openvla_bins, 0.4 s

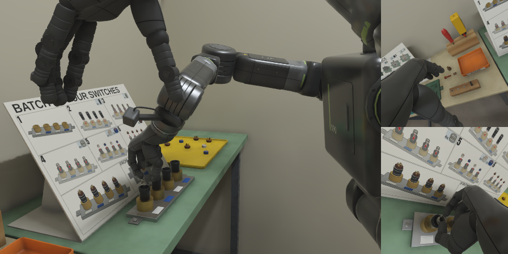R -101 120 687, 1 97 22, -71 -15 69, 5, tips 18 32 107, 18 59 108, 6 45 63, -10 43 56, -22 42 51. L -73 -37 314, 2 97 22, 99 1 -13, 96, tips 15 12 123, 21 -106 124, 4 -106 125, -13 -107 122, -28 -104 102. Base. Camera 343, -2 -98 -22

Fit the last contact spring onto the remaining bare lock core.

127 134 131 128 128 128 0 128 128 128 128 128 128 128 128 128 128 128 128 128 128 128 128 128 128 128 128 128 255 128 128 128 128 128 128 128 128 128 128 128 128 128 128 128 128 128 128
